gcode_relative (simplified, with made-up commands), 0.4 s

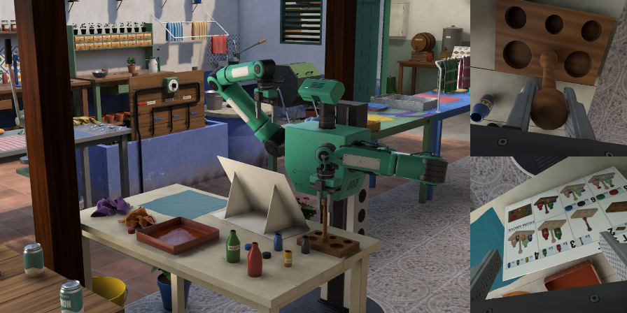R 304 -134 442, -4 0 -100, 30 96 -1, 110. L 433 262 163, -1 0 -100, 1 100 0, 30. Base. Camera 2233 1485 887, -71 -66 -24, -68 73 -1

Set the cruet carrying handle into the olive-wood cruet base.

T1 G91 G1 X0.0 Y0.5 Z0.1
T2 G91 G1 X-0.9 Y-3.1 Z-0.6 A0.0 B0.0 C0.0 S20.4
